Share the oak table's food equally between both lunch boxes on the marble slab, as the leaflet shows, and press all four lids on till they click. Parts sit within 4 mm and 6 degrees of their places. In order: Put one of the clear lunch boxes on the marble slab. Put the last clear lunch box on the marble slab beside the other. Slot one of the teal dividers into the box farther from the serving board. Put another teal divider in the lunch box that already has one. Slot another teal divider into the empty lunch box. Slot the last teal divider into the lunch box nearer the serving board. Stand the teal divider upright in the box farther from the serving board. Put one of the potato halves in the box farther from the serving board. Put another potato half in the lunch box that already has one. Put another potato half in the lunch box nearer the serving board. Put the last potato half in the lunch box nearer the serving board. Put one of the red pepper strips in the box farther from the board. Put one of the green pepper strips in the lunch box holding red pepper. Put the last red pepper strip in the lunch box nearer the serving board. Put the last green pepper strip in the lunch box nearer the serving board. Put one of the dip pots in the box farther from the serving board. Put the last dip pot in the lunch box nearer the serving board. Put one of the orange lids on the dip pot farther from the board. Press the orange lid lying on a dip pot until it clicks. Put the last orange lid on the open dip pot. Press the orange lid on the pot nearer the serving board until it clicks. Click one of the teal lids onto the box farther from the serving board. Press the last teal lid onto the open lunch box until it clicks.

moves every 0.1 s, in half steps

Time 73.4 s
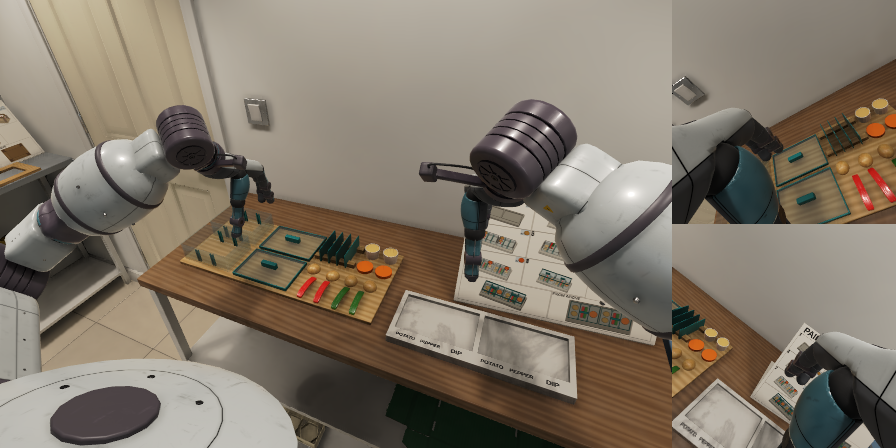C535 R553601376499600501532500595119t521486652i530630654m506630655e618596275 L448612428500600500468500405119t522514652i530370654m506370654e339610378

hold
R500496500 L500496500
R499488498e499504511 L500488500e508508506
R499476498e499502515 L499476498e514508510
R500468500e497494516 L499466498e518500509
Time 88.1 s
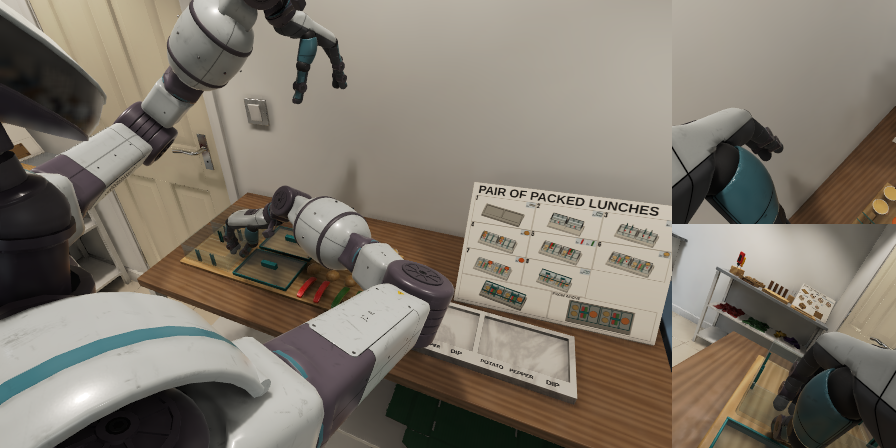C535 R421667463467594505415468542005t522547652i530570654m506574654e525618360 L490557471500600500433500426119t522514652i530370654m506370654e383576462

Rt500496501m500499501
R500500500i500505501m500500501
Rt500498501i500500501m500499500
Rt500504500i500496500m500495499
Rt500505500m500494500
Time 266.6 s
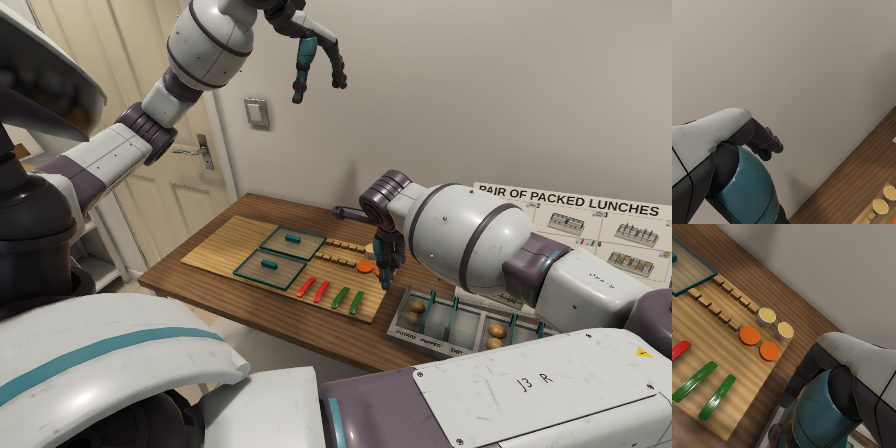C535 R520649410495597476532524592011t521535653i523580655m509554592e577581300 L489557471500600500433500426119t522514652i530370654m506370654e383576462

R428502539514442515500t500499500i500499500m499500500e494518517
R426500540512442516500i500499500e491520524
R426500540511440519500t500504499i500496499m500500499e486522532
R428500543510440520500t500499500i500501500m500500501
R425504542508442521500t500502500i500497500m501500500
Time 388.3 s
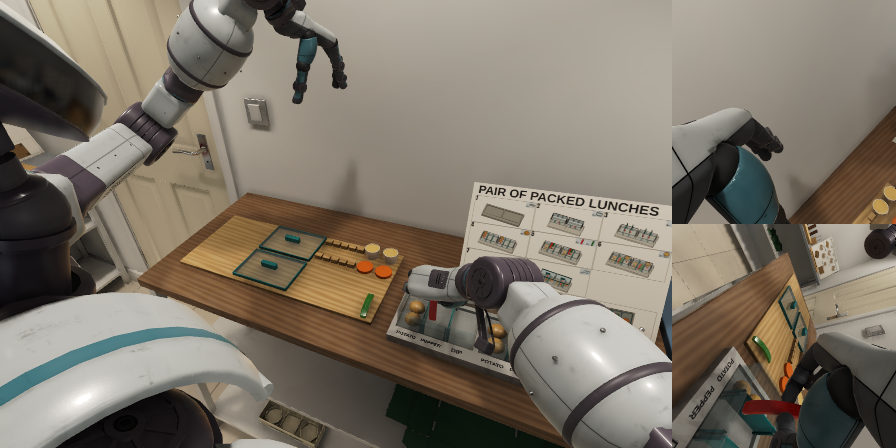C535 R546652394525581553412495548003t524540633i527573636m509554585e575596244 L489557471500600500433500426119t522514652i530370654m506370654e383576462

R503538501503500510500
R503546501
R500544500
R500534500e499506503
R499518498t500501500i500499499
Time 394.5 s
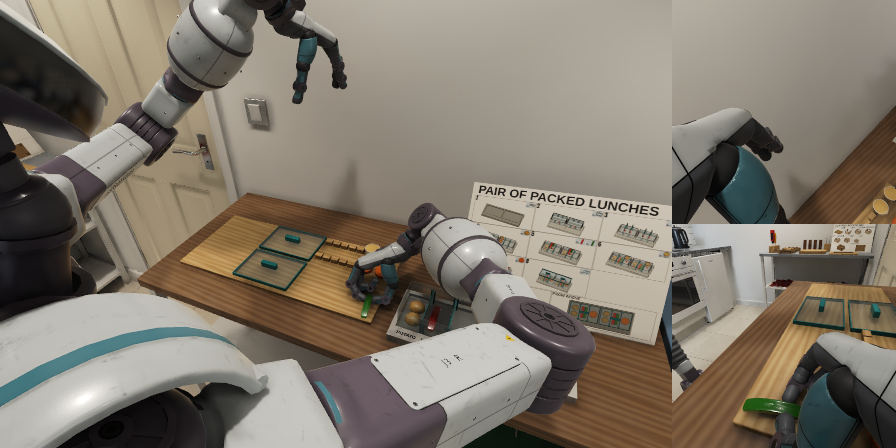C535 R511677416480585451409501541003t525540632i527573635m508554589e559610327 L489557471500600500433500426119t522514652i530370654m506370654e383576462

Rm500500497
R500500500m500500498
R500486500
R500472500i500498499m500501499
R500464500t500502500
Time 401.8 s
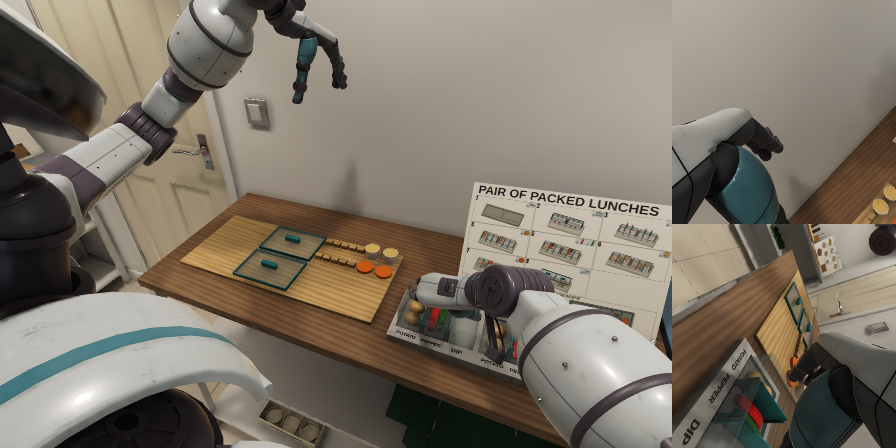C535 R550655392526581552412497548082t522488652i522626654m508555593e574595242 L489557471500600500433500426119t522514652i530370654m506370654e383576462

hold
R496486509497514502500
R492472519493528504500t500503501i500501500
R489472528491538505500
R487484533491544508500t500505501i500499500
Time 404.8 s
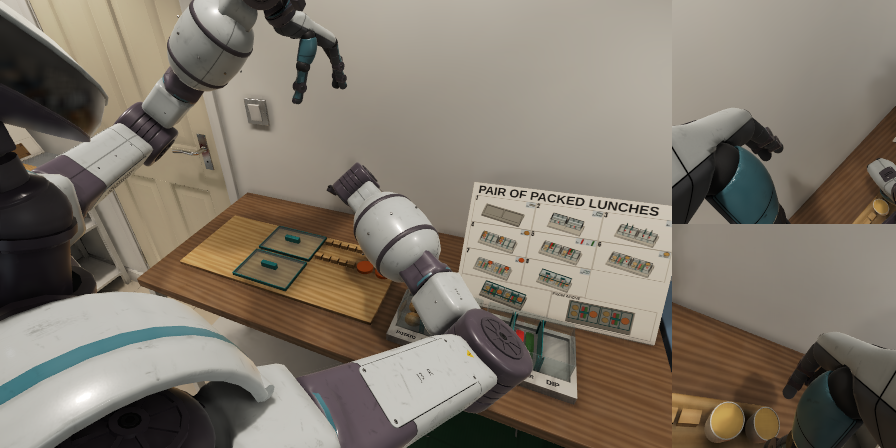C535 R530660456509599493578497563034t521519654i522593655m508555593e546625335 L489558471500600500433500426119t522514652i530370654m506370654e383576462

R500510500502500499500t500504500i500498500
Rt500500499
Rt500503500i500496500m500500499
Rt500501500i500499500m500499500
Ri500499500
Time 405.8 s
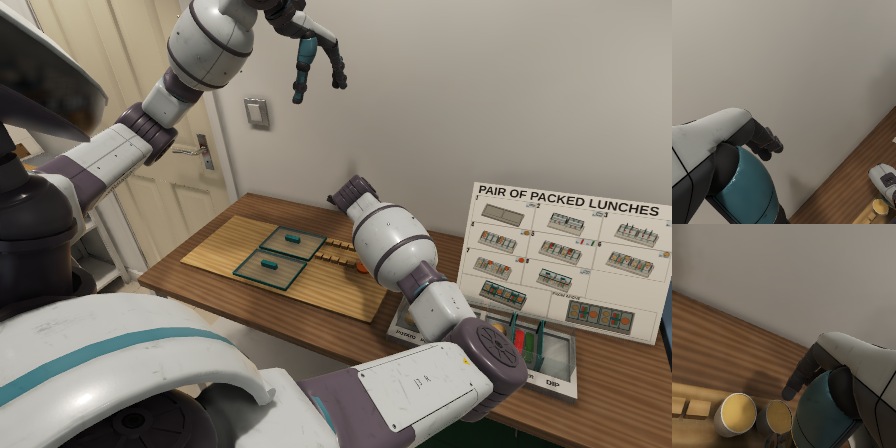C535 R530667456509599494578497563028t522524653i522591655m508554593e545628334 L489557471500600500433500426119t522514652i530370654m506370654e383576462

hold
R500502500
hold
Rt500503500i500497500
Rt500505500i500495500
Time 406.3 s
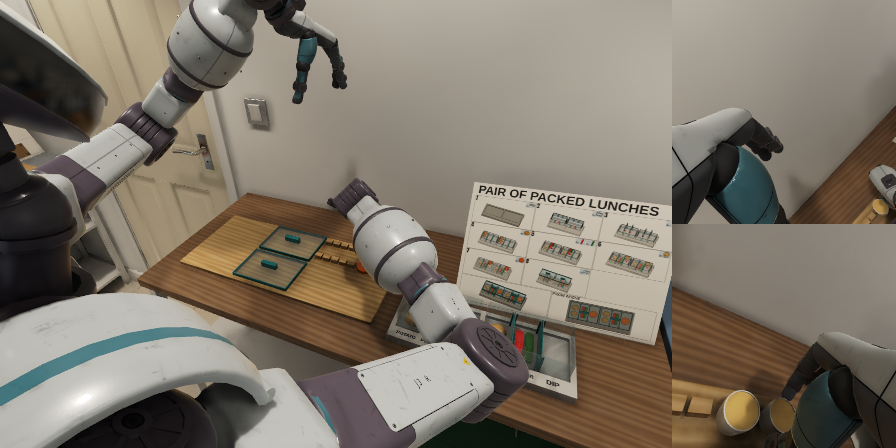C535 R530668456509599494578497563026t522526653i522590655m508554593e545628334 L489557471500600500433500426119t522514652i530370654m506370654e383576462

hold
Rt500504500i500495500
Rt500501500i500498500
Rt500504499i501495499m500500498
Rt500507498i501492498m500499496
Rt500509498i501491498
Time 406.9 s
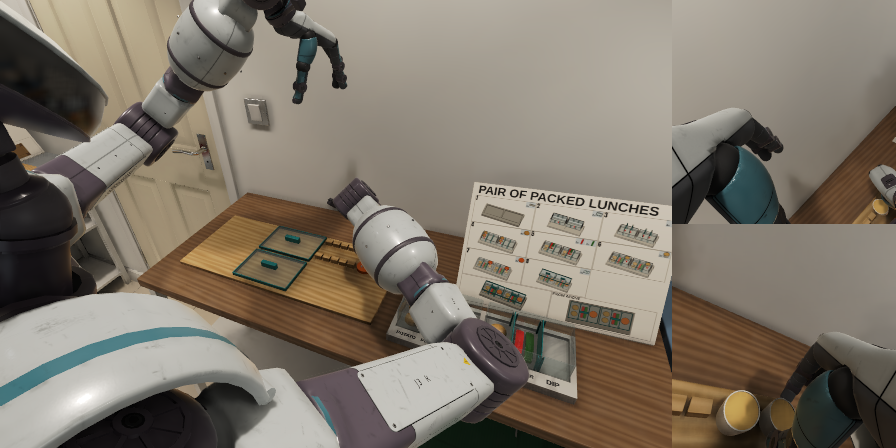C535 R530668456509599494578497563021t521528653i523586655m509554590e545628334 L489557471500600500433500426119t522514652i530370654m506370654e383576462

Rt501510498i501491498m500500496
Rm500500496
Rm500500496
Rt501509499m500500496
hold
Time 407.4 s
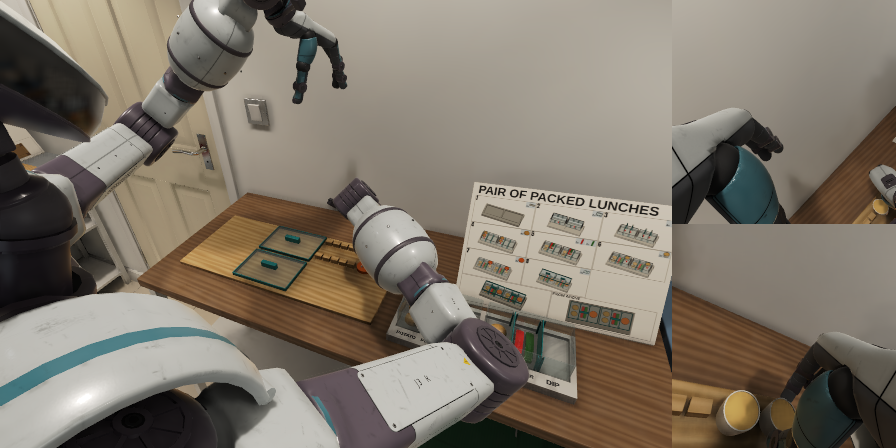C535 R530668456509599494578497563021t521529653i523586654m509554584e545628334 L489557471500600500433500426119t522514652i530370654m506370654e383576462

R500480500m500500496
R501446497
R508418486500498500500m500500496
R517410466e535464484
R531422442500498500500e546470461
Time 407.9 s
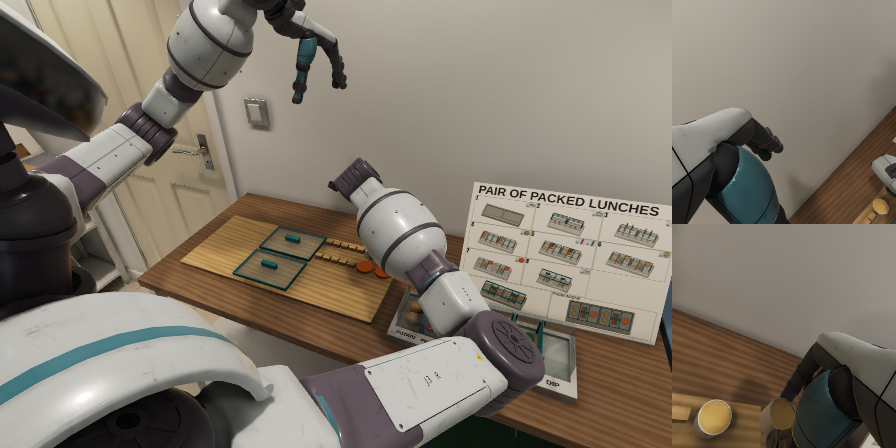C535 R532652451509599495577496564021t521529653i523586654m509554580e549623333 L489558471500600500433500426119t522514652i530370654m506370654e383576462

R542442419500498500500m500502499e551482434
R550470405498498501500e551496414
R553488401498496501500e549498403
R553500398498496501500e545500396
R553502398498496501500e542498391
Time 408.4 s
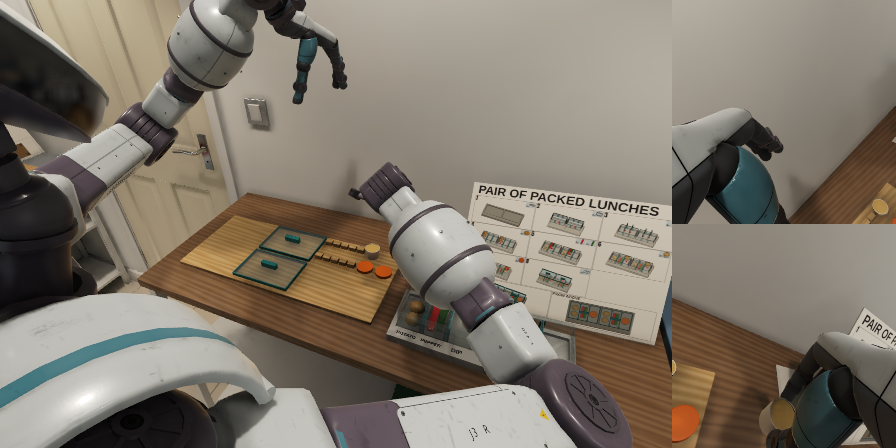C535 R545646426510599496575496566021t521529653i523586654m509556579e562621310 L490558471500600500433500426119t522514652i530370654m506370654e383576462

R557502401498494501500e537492387
R561502403498490501500e534486382
R565500405498488501500e529480378
R568502408498484501500e524476373
R574498414498480501500e520466374
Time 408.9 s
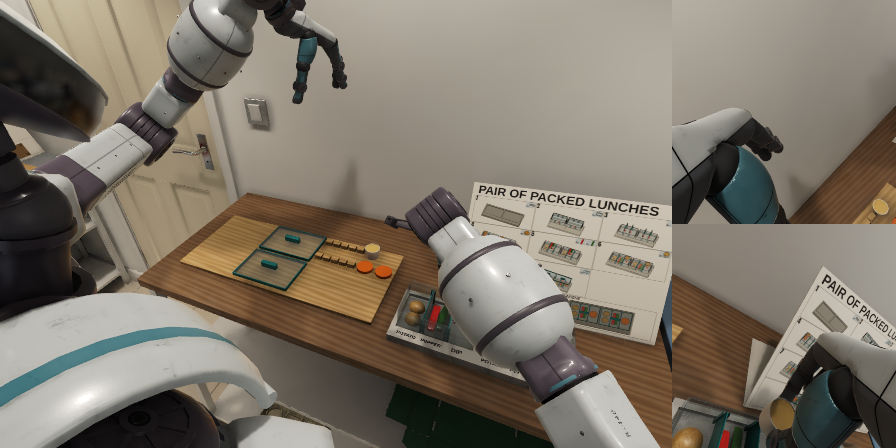C535 R562646402511599496567496574021t521529653i523585654m509556579e571617278 L490557471500600500433500426119t522514652i530370654m506370654e383576462

R579502418498476501500e514460372
R585500424501472502500e509454375
R591500429501468502500e505452383
R595500436501464502500e498452396
R595498441501462502500e495452410
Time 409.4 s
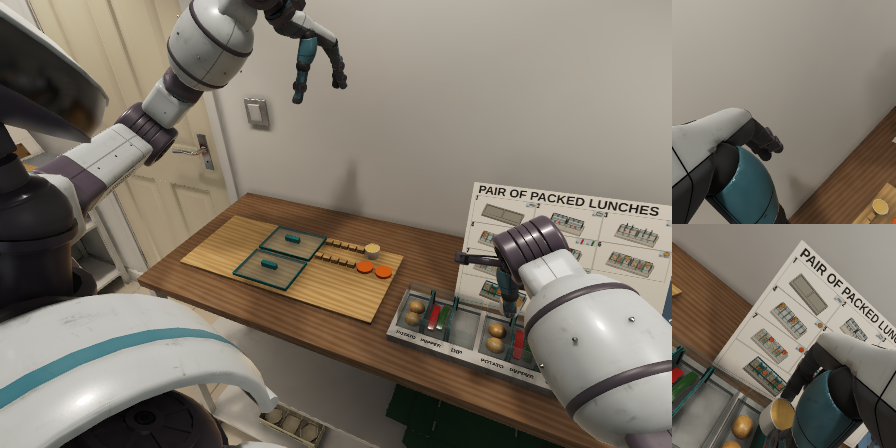C535 R585646383511599498543497590021t521529653i523585654m509556579e573605248 L489557471500600500433500426119t522514652i530370654m506370654e383576462

R594502443501462502500e494456427
R593508444501462502500e493464441
R580520454501468502500e494476459
R558536468500478500500
R532540483500488500500
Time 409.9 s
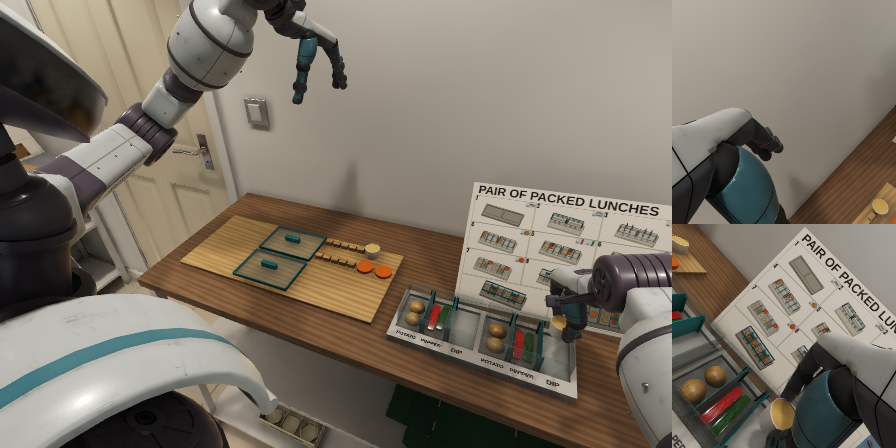C535 R604651372511599501517497599021t522529653i523585654m509556579e571598234 L490558471500600500433500426119t522514652i530370654m506370654e383576462

R513520495
R502504499
hold
hold
hold
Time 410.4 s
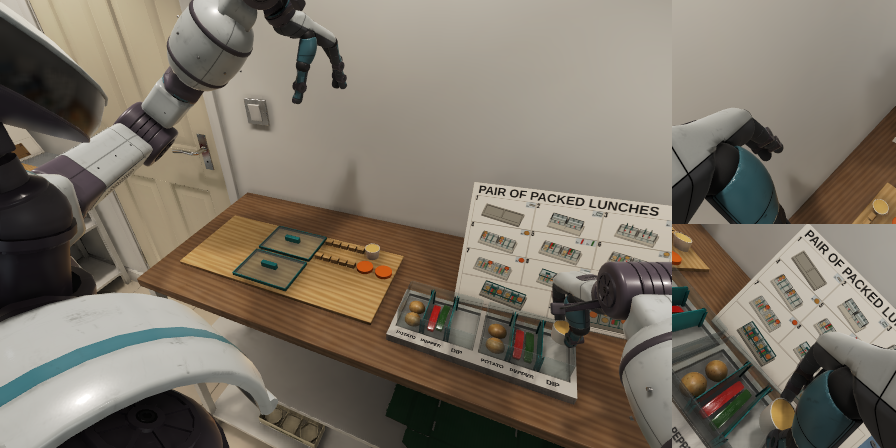C535 R605653371511599502516497599021t522529653i523585654m509556579e571598234 L489557471500600500433500426119t522514652i530370654m506370654e383576462

R501518502
R500534500
R500544500
R500542500
R500540500
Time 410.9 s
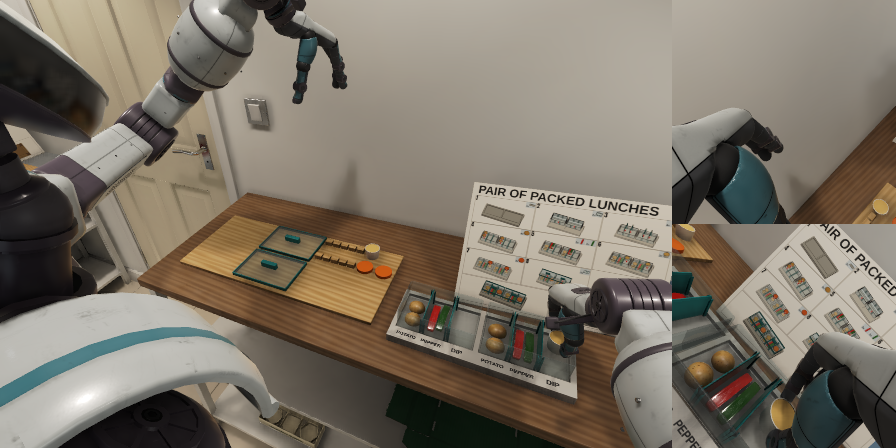C535 R605662371511599502516497599021t522529653i523585654m509556579e570601234 L490557471500600500433500426119t522514652i530370654m506370654e383576462

R500538500
R500530500
R500520500t501507499i500494499
Rt500502500i500498500
Rt500499500i500501500
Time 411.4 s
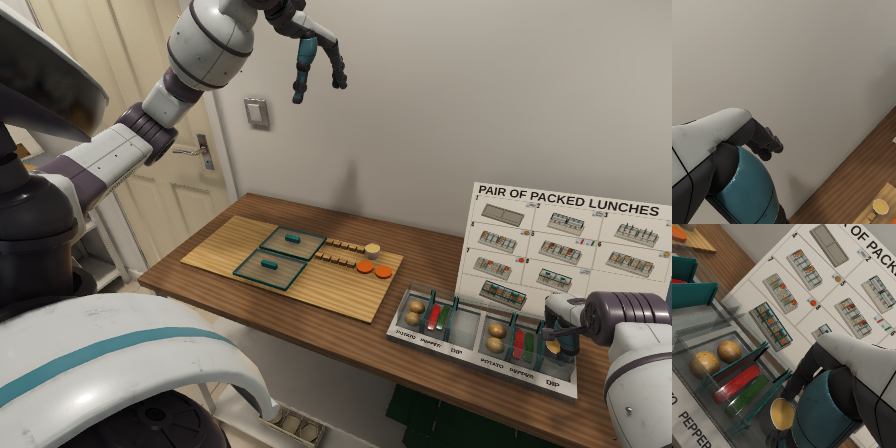C535 R605667371511599502516497599023t521528653i522586655m509556579e570603234 L489557471500600500433500426119t522514652i530370654m506370654e383576462

hold
Rt500499500i500501500
Rt500499500
Rt500498500i500501500
hold
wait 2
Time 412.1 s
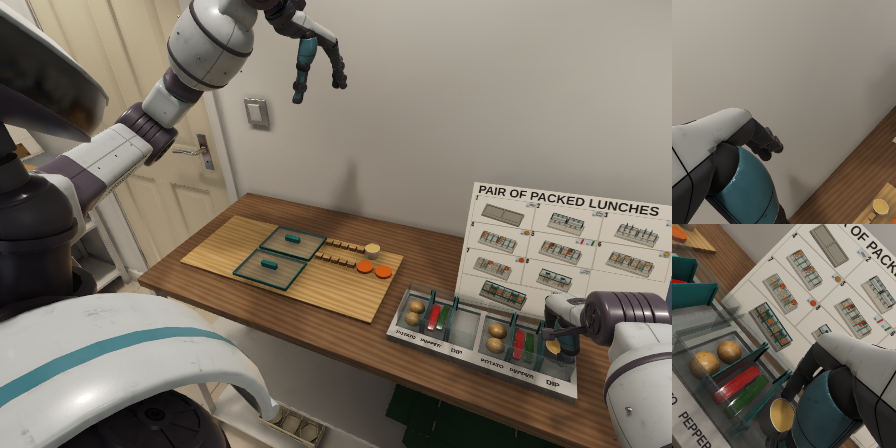C535 R605667371511599501516497599025t521526653i522588655m509556579e570603234 L489557471500600500433500426119t522514652i530370654m506370654e383576462

R500470500
R497438502
R484420508500506500500m500499503
R466428518500512500500i500502500m500499507
R440450536500522500500t500499500i499503500m500500507e509496523
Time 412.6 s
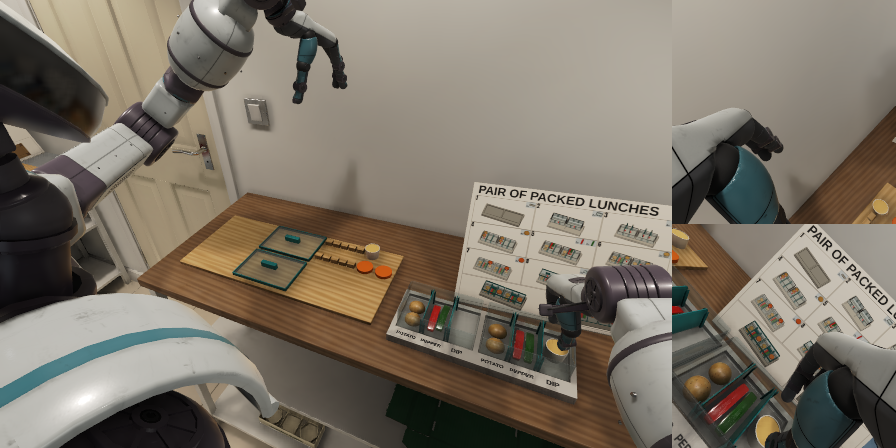C535 R602653373511599501520496598026t521526653i522588655m509555582e571600234 L489557471500600500433500426119t522514652i530370654m506370654e383576462

R419474548500530500500m500500508
R407492556500534500500m500500507
R406498557500534500500m500500503
R407498558500532500500m500500503
R408500560500532500500m500500502
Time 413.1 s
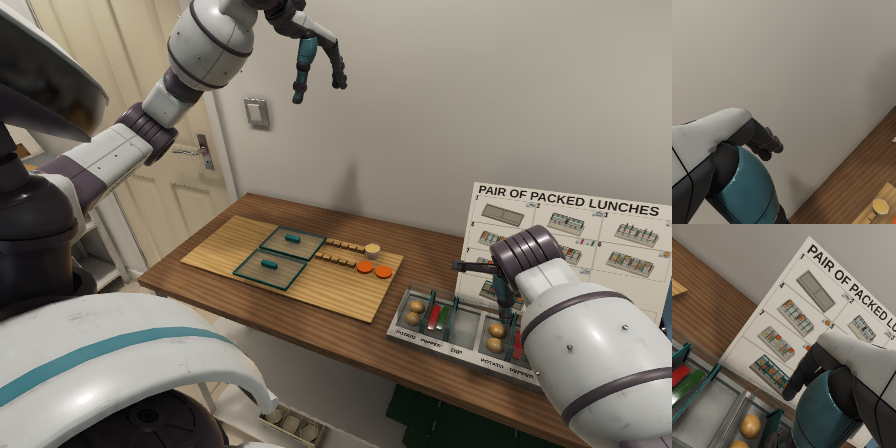C535 R579650386510599499548496588028t521525653i522591655m509555590e572608249 L489557471500600500433500426119t522514652i530370654m506370654e383576462

R408500564499530498500e497546607
R411502570497526499500e493542616
R416500574497524499500m500500501e487540622
R420504576497522499500e482538625
R424502580499518498500e477532626
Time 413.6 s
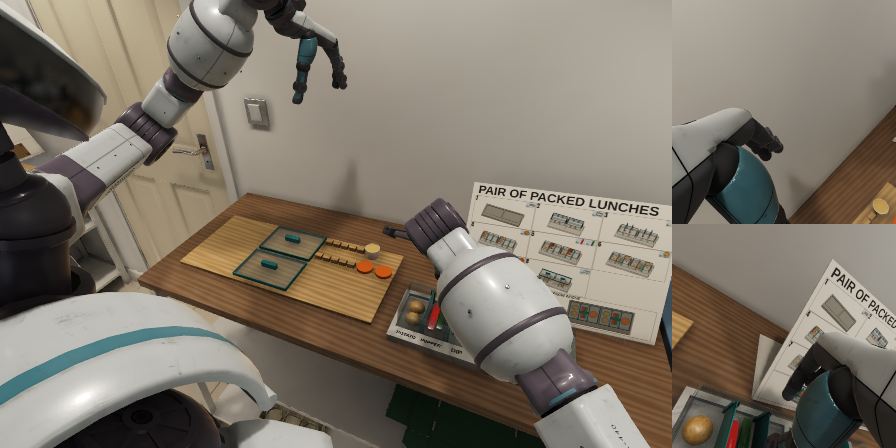C535 R556650404509599496568497574028t521525653i522591655m509555593e569619279 L489558471500600500433500426119t522514652i530370654m506370654e383576462

R427500584499514498500e471526622
R430500586499510498500e467520620
R434498588499508498500e462512616
R438504591500506500500e459510611
R442498593500506500500e456502606
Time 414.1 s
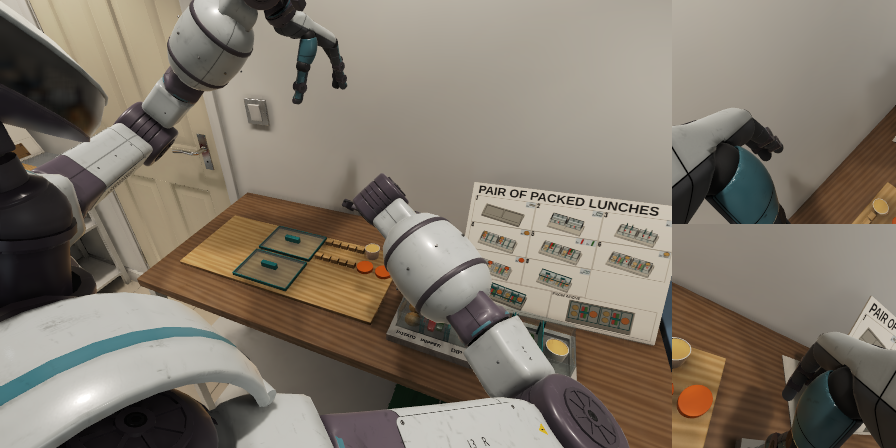C535 R539650427509599495575497566028t521525653i522591655m509555593e560624310 L489557471500600500433500426119t522514652i530370654m506370654e383576462

R443502592500504500500e454500602
R444500594502502499500e451496597
R446506593502502499500e448496592
R447510590502502499500e445494587
R452524580502502499500e447500571
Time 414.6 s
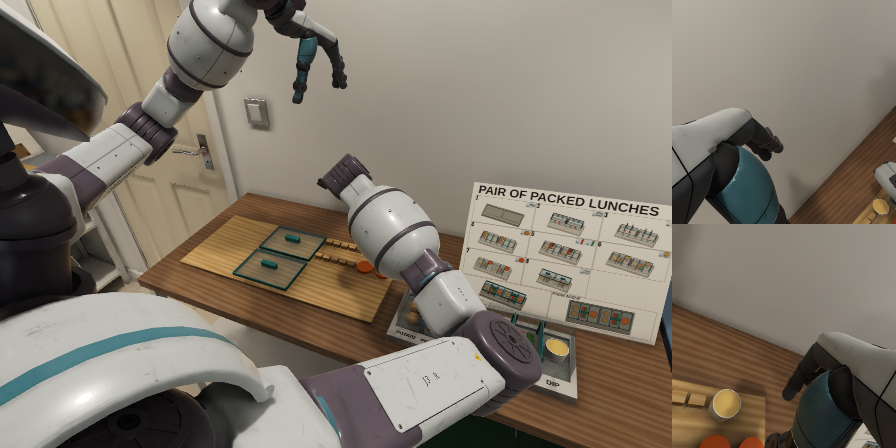C535 R524651451509599493577497564028t521525653i522591655m509555593e547623335 L489557471500600500433500426119t522514652i530370654m506370654e383576462

R460536566502502499500e451506555
R475550543e465516528
R489554521e481522507
R499540505e492518495
hold
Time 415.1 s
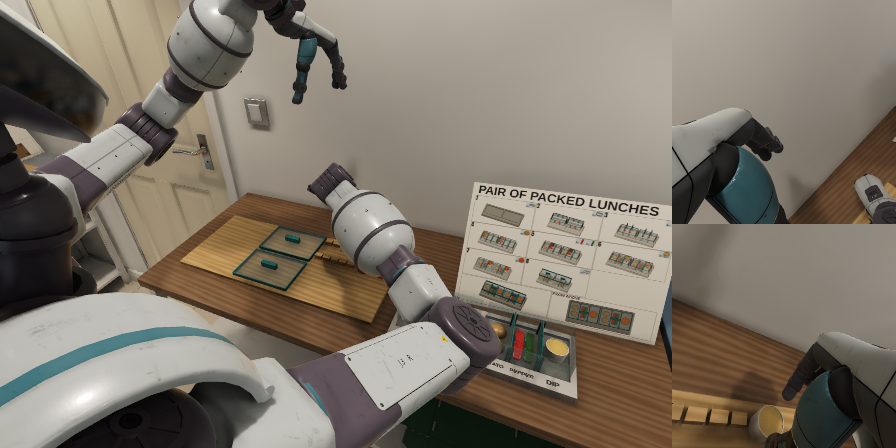C535 R518662462509599493578497563028t521525653i522591655m509555593e538626343 L489558471500600500433500426119t522514652i530370654m506370654e383576462

hold
R499502498
hold
hold
R500514500
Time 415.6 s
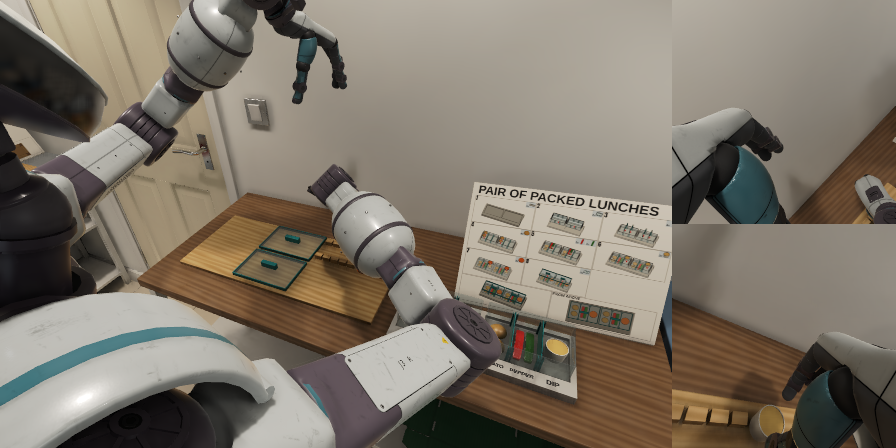C535 R518662462509599494577496563028t521525653i522591655m509555593e539626343 L489557471500600500433500426119t522514652i530370654m506370654e383576462

R500526500
R499532498
R500528500
R500518500
hold
